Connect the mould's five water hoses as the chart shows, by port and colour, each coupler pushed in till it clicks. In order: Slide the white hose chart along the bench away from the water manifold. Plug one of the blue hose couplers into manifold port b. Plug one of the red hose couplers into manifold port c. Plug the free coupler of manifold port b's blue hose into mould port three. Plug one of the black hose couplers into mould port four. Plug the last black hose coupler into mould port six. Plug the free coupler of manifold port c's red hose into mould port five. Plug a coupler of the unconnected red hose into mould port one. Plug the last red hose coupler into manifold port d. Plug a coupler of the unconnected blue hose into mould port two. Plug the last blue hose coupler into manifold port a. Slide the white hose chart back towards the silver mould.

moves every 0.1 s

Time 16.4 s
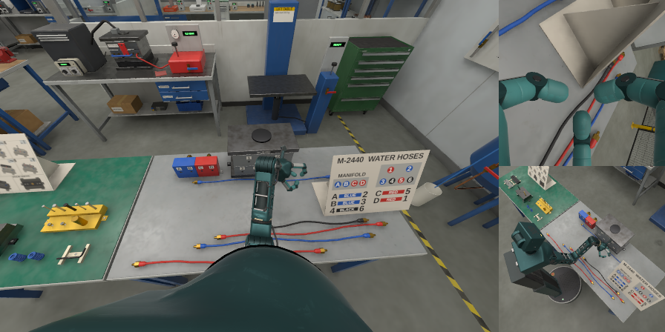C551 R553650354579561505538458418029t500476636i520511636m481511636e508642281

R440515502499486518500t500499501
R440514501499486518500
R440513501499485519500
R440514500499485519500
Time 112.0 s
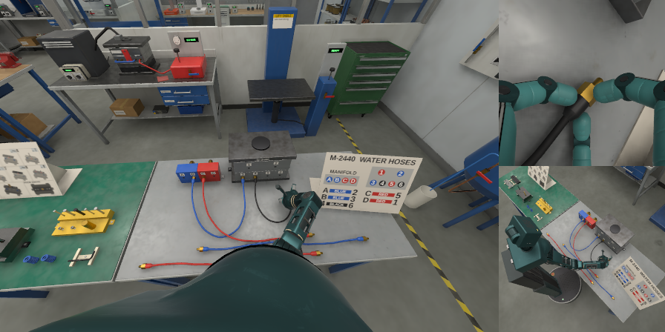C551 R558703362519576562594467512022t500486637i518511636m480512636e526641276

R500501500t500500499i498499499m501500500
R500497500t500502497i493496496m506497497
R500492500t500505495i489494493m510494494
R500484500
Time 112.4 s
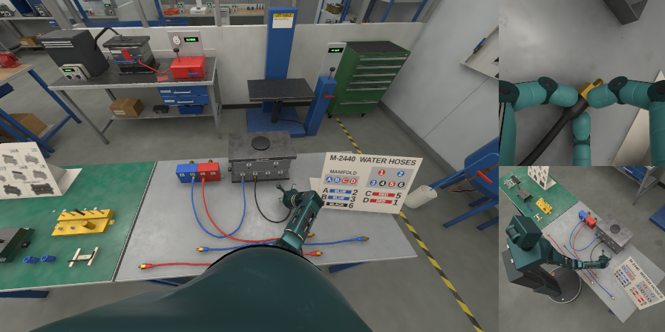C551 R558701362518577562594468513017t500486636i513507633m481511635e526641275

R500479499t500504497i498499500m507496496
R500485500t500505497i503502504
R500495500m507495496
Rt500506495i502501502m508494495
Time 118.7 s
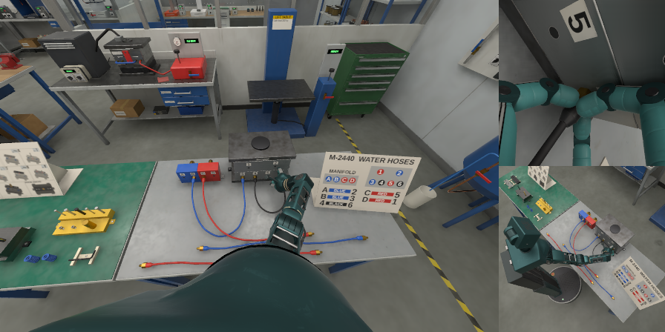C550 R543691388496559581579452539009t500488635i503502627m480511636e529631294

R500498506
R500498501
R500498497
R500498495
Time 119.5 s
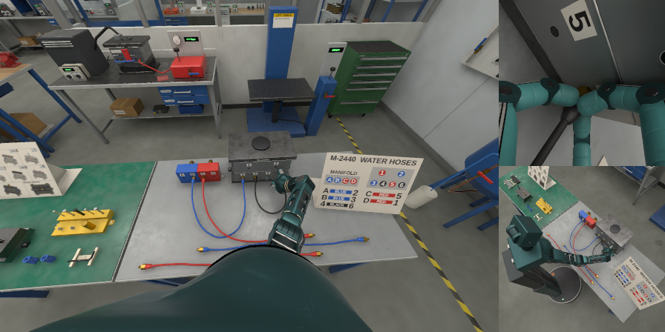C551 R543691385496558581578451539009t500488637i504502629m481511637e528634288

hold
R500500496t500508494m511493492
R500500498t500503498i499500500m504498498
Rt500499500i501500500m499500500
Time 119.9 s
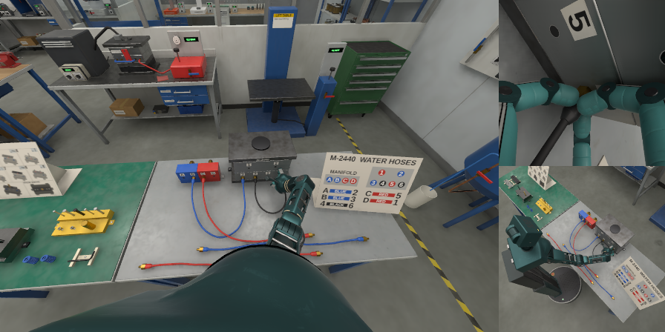C551 R543691385496559581578451539009t500487637i504502629m481511637e528633289

Rt500498500i501501500m499501500
Rt500498500i502501500m498501500
Rt500497500i503502501m498501500
R499499498t500493500i507504502m495503500
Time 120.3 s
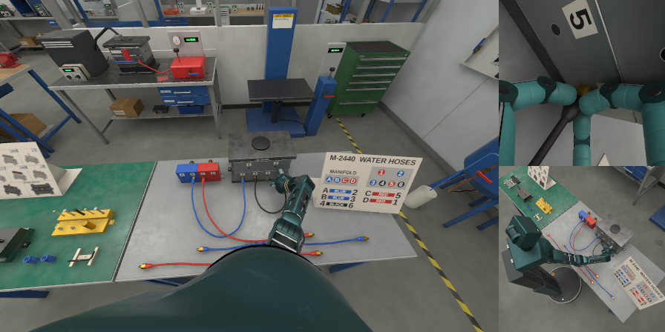C551 R543691385496559581578452539015t500484637i507504630m479512638e528633289

R500496495t500489499i513507504m493504499
R500489491i512507505m495503499
R501483488i510505505m499501499
R500488491t500499500m502499499
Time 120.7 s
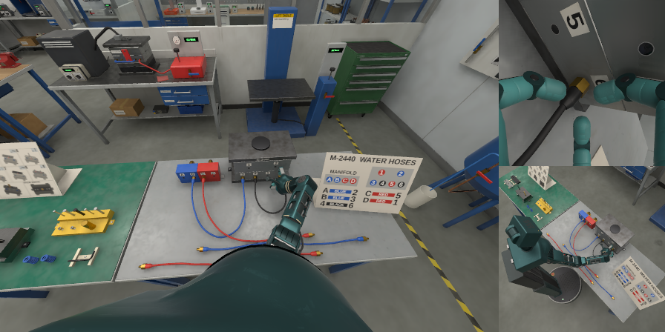C551 R544686381497559581578451539036t500474636i519511635m474515637e527637285

Ri503502502m503498500
R500500500m504498500
hold
R500499500
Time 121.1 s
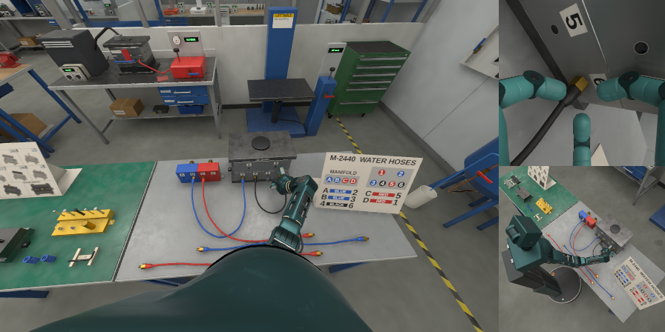C551 R543685380496559581578452539034t500474636i521512636m477513637e526637284

R501492496500501500500
R503485492499503500500
R509480482494509500500
R515480473490516501500
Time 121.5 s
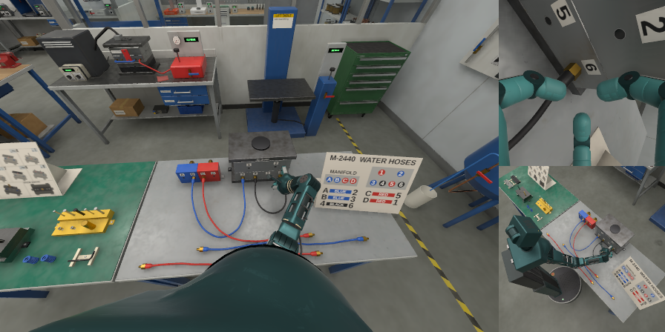C551 R546679375504564577582454534034t500474636i521512636m478513636e525639281

R519486467490523501500
R519495465491527500500
R518500463493529500500
R516502462494530500500
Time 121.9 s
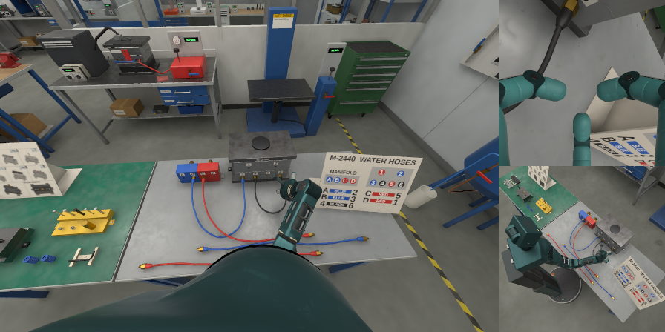C551 R555677358532573561590457504034t500474636i521512636m478513636e520644271

R513503459496530501500
R510502457497530502500
R508501455498530502500
R506501453499530503500
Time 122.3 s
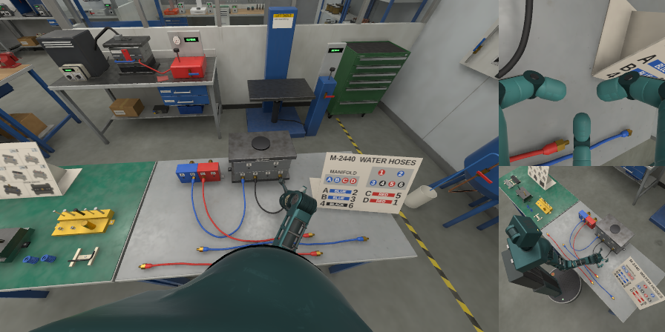C551 R560677339552576538585459465034t500474636i521512636m478513636e513648259

R503502452500530503500
R502505452501530503500
R502513454502529503500
R504521458504527502500
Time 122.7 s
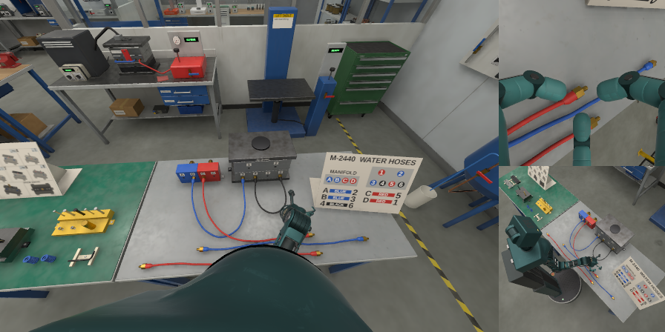C551 R561681318560578515563465431034t500475636i521512636m478513636e505650246

R504527467504522501500
R504528477504516500500
R505522487502509499500
R504515495501503499500
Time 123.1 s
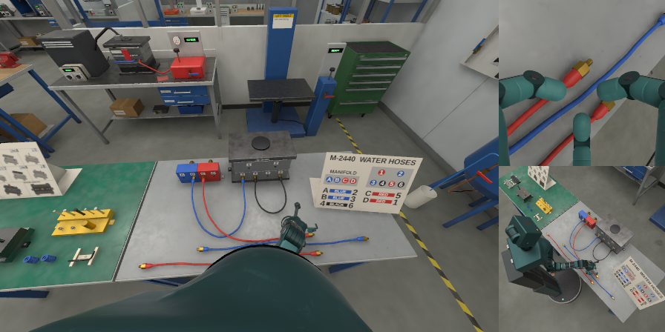C551 R564692309562578506548468418034t500475636i521512636m478513636e499650237

R502507499
hold
hold
R503498490493499499500
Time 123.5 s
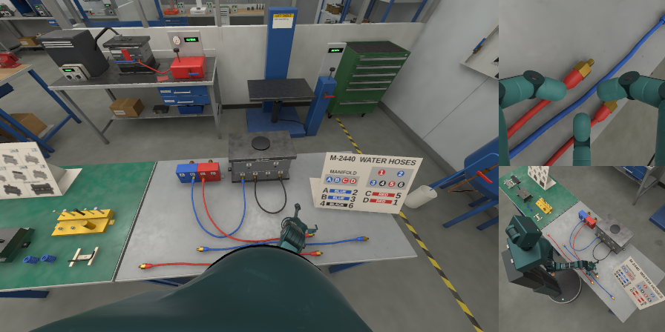C551 R564693308563578506548467418034t500474636i521512636m478513636e498650236

R506498479486499498500
R508503475483500497500
R508510476483500497500
R504515485489500498500
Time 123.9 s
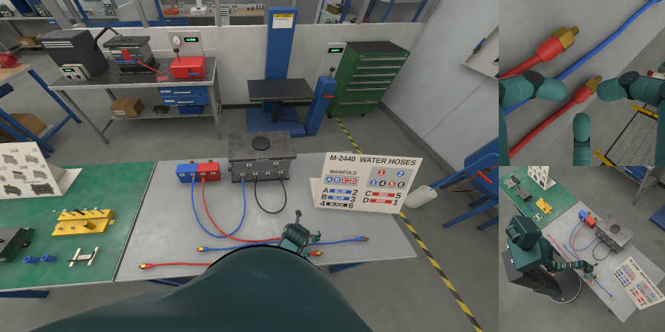C551 R567695297566574488547447429034t500475636i521512636m478513636e499650238

R501516495
R500512499
R500507501
R499504505
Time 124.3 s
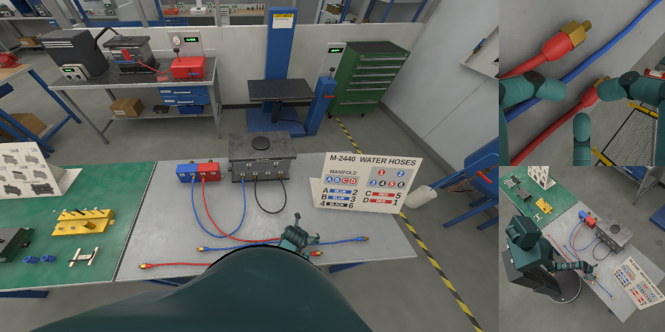C551 R567700297566574487546446429034t500475636i521512636m478513636e499650238

R498502510
R498501512
R499501513
R499501513
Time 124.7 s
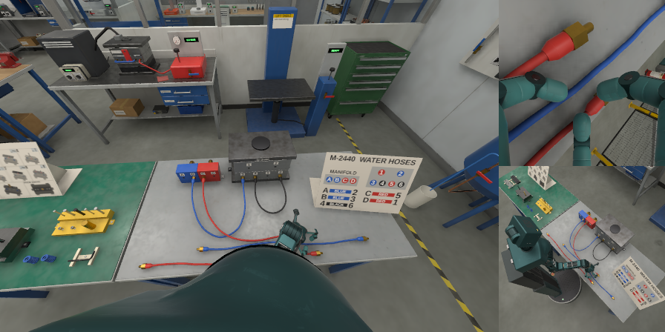C551 R567700302566574488547447429033t500476636i521512636m478513636e501650241

R498500512t500498501
R499497507
R500493501
R500487499t500498501
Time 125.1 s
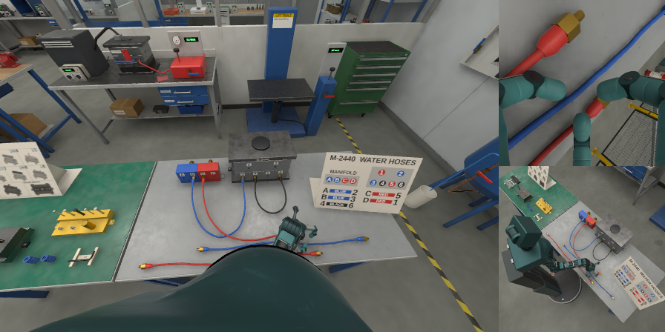C551 R566698304566574487547447429034t500474637i521512636m478513636e502650242

R499483501501500500500t500499500
R497484512507500501500t500501500
R494488522514500502500
R493496527517500503500
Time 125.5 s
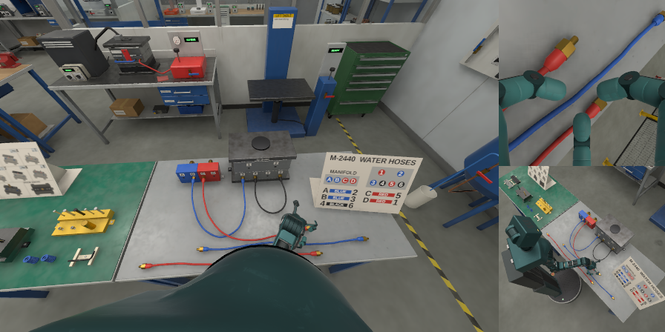C551 R564692311564576498548458423034t500475637i521512636m478513636e502650242

R493503525516500503500
R496504515510500502500
hold
hold
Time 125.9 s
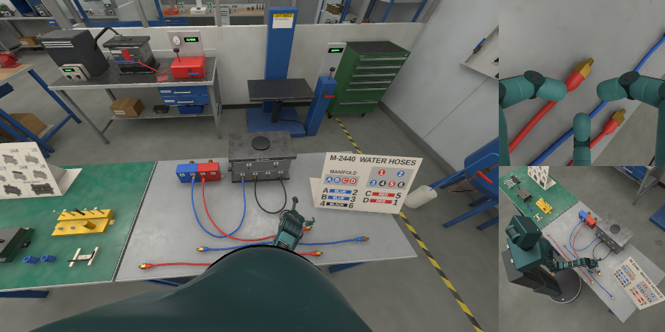C551 R563693316563578507548468418034t500475637i521512636m478513636e502650241

R500500500
R502501500500499500500
R510508501500495499500
R519516502500491499500
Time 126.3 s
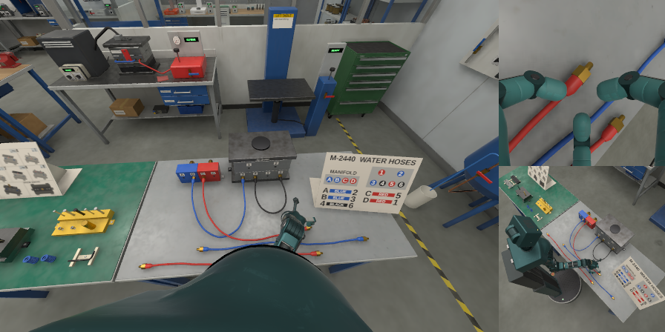C551 R566695317563577510552468421034t500475637i521512636m478513636e502650242

R518519502500492499500
R512517501500495499500
R505513500500497499500
R501508500t500503500i498499500m502499500
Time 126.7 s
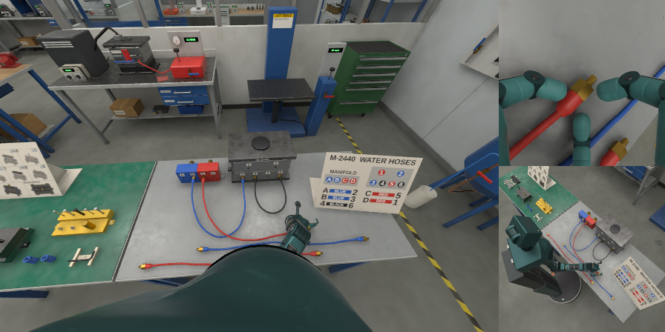C551 R570702317563577515557467425034t500475637i521512636m478513636e503650244

R499504500t500505500i496498500m504497500
R499503500
R500503500t500504500i496498500m504497500
R500503500500500501500t500503500i496498500m504497500
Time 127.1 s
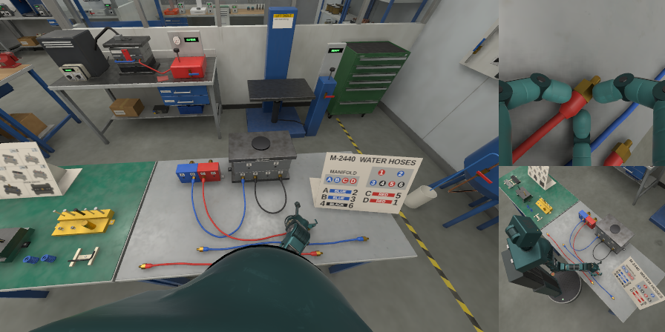C551 R570703318563576515557468425023t500480637i517510636m483510636e503650244

Rt500504500i496498500m504498500
Rt500504500i496498500m504498500
Rt500499499i496498500m499500500
Rt500501498i497498498m503498498
Rt500503498i496498497m505497497
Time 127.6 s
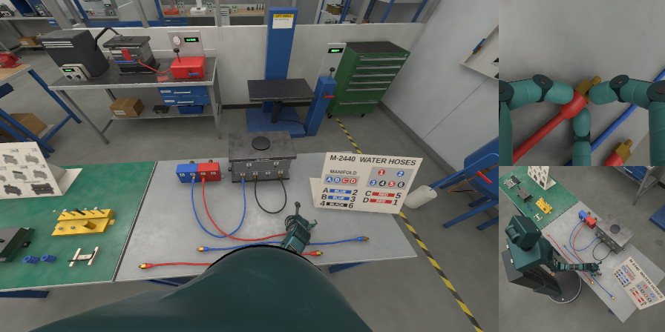C551 R570703318562577515558468425019t500482636i514508636m484509637e504650244

R500502500t500503498m505497497
R500497500
R500491500t500503498m505497497
R500483500t500504498i497498499m506496496
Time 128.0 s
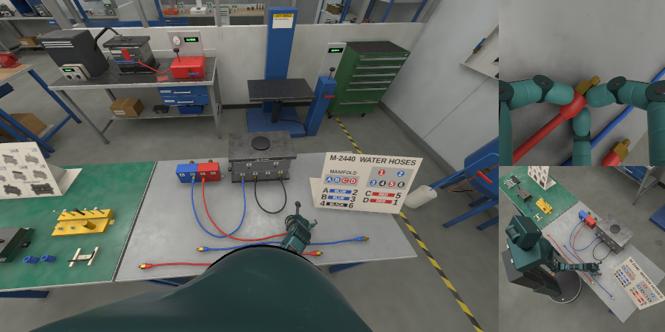C551 R570701317562577515558468425016t500482636i512507634m485509636e503650244

R500480499t500505497m507496495
R500486500t500506497m508495495
Ri497498499m508495494
Rt500507496m509494494
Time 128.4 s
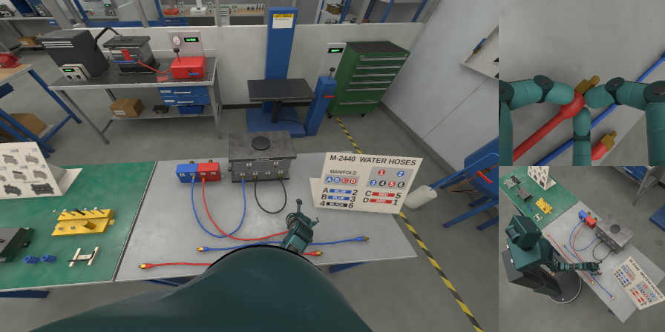C551 R570696317562577515558468425014t500483637i510506634m485509636e503650244

R500500500t500507495i497498499m509493493
Rt500508495m510493492
Rt500508494i497498499m511492491
Rt500509494m511492491
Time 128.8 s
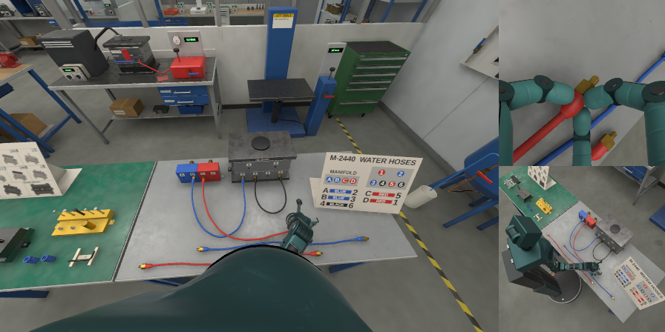C551 R570696317562577515558468425014t500483637i510505633m485508636e503650244

Rt500510493i496498498m512491490
Rm512491490
Rm512491490
Ri497498499m512490490
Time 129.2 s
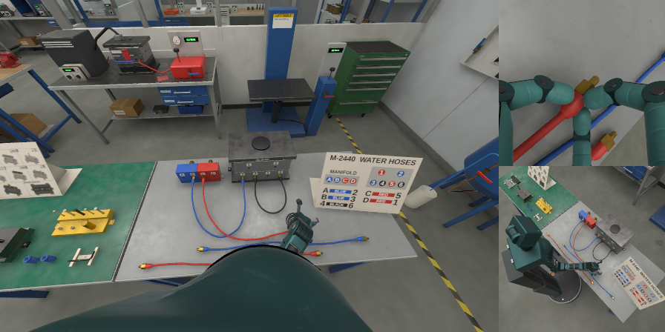C551 R570696317562577515558468425013t500483637i509505633m485508636e503650244

Rm511490490
Ri497498500m511490490
Rm511490489
R499493503500499500500i498498500m511489489
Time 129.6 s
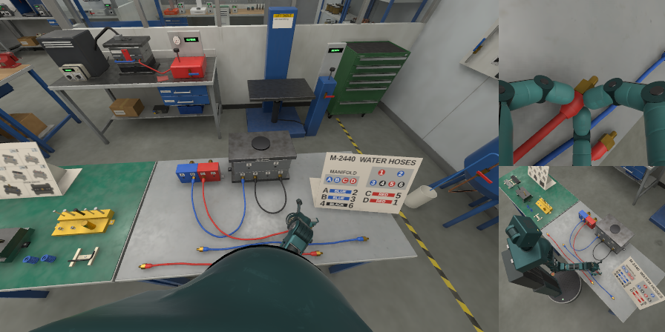C551 R570696317562577515558468425013t500483637i509505634m485508636e503650244

R497484506500497500500m511489489
R492473515499492499500m511489489
R487465524497486498500t500510492i498498500m511489489
R484465532496480496500i498498500m511489489
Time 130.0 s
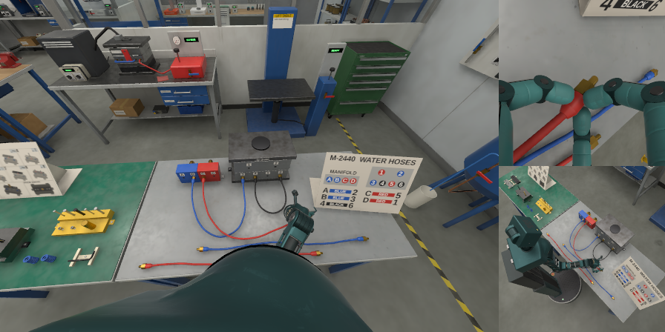C551 R566683326561576523568464436013t500483637i509505634m485508636e506650247

R484471537496476494500i499499500m511489489
R486481539495474493500i499499501m511489489
R486490540495474492500i499499501m511489489
R483495540496473492500i500499501m511488488
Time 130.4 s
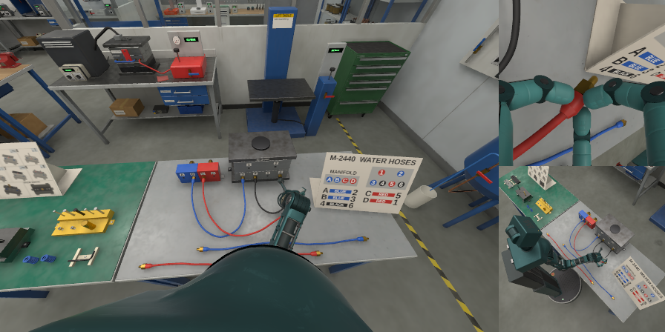C551 R559676343557571541582452468013t500483637i509505634m485509636e511649258

R478497539497473493500i500499501m511488488
R473498538498473494500i500499501m511488488
R470498537498473494500m511488488
R467500535498473494500i501499502m511488488
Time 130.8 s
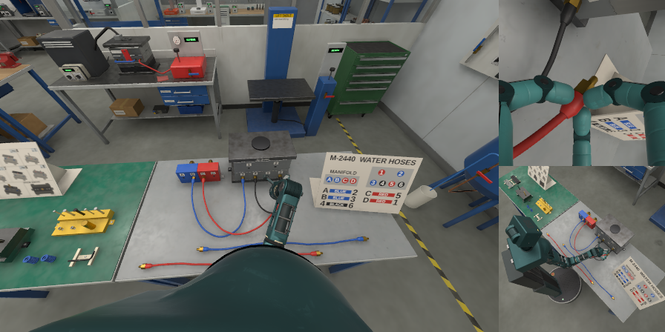C551 R547675360544567559582443504014t500483637i509505634m485509636e513647267

R464503533499473495500m511488488
R464513529499474496500i501500502m511488488
R467525523500477496500i501499502m511488488
R474532516500482497500i500499501m511488488
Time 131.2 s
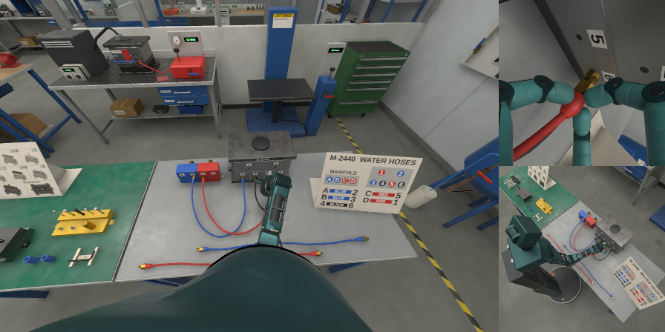C551 R533681372527566570572438531014t500483637i510506635m485509636e512644274

R482532512500488498500i500499501m511488488
R490524509500493499500i500499500m511488488
R495513507i500499500m511488488
R499505504i500499500m511488488
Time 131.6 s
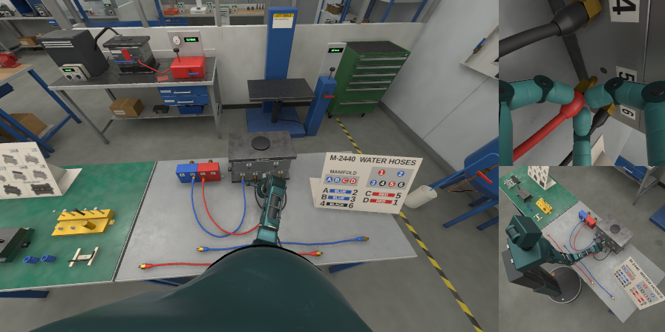C551 R527691377519565573566436539014t500482637i510506635m485509636e512643277

Rt500508494i501500501m509490491
Rt500507494i501500501m508491492
Ri501500501m508491492
Rt500508494i501500501m509491492
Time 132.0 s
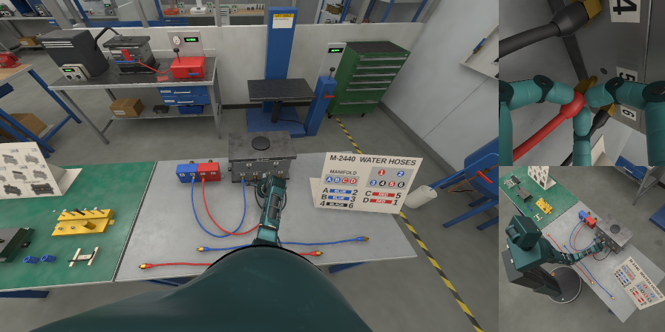C551 R527692377519565573567437539015t500482636i511506636m485509636e512643277

R500499504i501500500m509491491
R500498509i501499500m509491491
R500498509i500499500m509491491
R500499507i500499501m509491492
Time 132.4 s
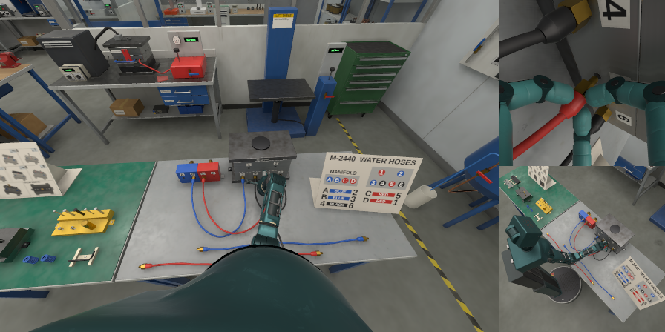C551 R528691380519566573567437539015t500482636i511507636m485509636e512642280

R500499505i500499501m509491492
R500499505i500499500m509491492
Ri500499500m509491492
Ri500499500m509491492
Ri500499500m509491492
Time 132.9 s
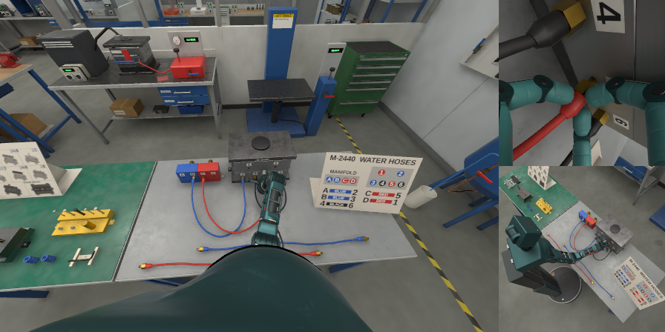C551 R528691381519566573567437539015t500482636i511507636m485509636e513641282

Rt500509494i500499500m509490492
R500500501501499500500t500510493i498498499m511489490
R500500501503498500500t500513491i494495496m514487487
R501500501506498500500i494495496m514487487
R501500502509497501500t500512491i495496496m514487487
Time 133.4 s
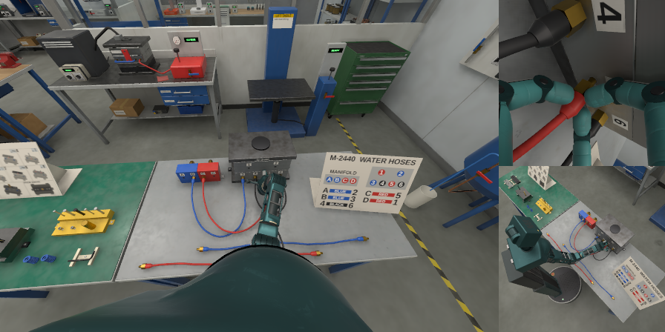C551 R528691381518563575566436539015t500482636i511506635m485509636e513642280

R501500504509497501500i496496497m513487487
R501500507506498500500i498497499m513487487
R500500510i499498500m513487487
R499499513i499498501m513487487
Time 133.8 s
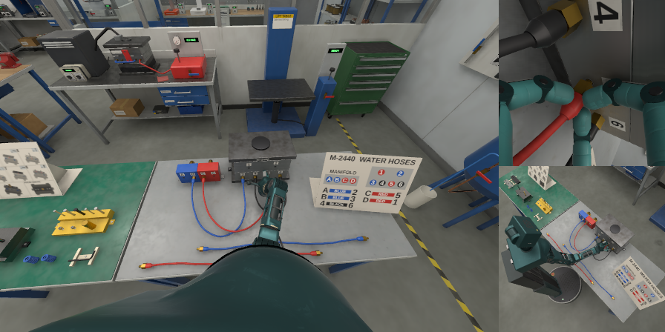C551 R528691383515556582565432534013t500482636i509505634m485509636e513643279

R499499514i499498501m513487487
R499499516i500499502m513486487
R500499517t500511493i492496494m515492490
R500499520
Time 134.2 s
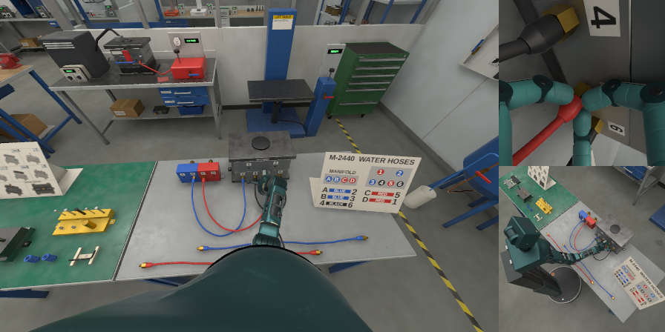C550 R527691386515556582565433535013t500482636i508505633m485509636e513642283

R499499521
R500500520501500500500
Rt500511494i499499501m514492491
Rt500508496i502501504m511494494
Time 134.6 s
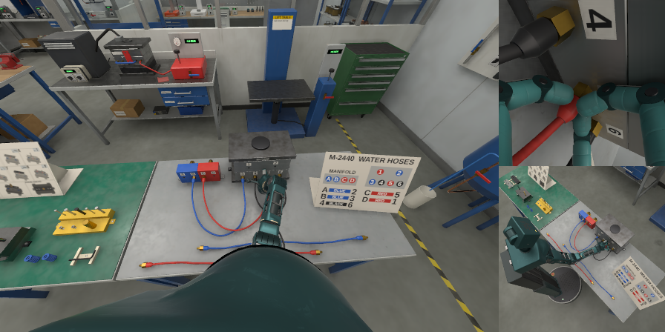C550 R527691388514556582565433534010t500482636i504502627m485509636e514641284

Rt500507497i503502505m509495495
Rt500504498i506504506m505497497
R500499514
R500499508
R501499503
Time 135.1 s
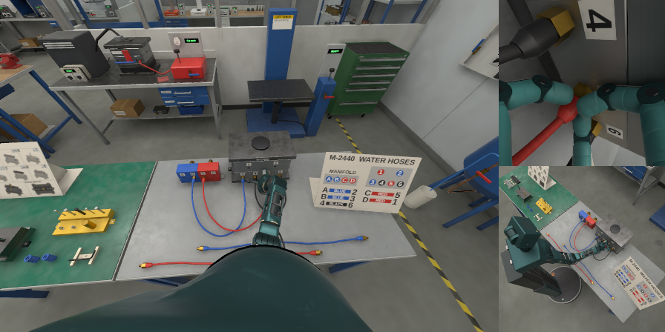C551 R527691386514555582565432534010t500482635i504502627m485509635e513642282

R501499498
R501500495t500504499m505497498
R501500493t500505498i504502503
Ri501501501m506497497
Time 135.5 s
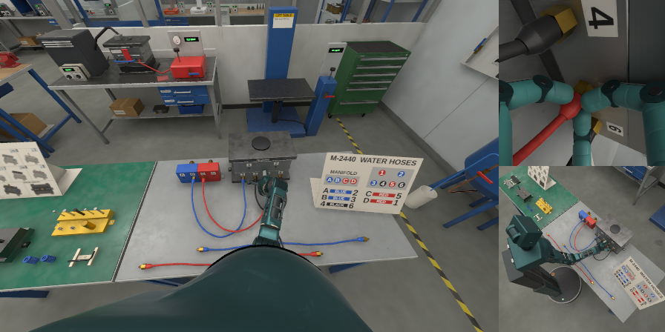C551 R528691384514555583565432534012t500482637i507504631m485509636e513643278

Rt500506496m507496495
Rm508496495
Rt500507495m508496494
Rt500506496i499499500m507496495
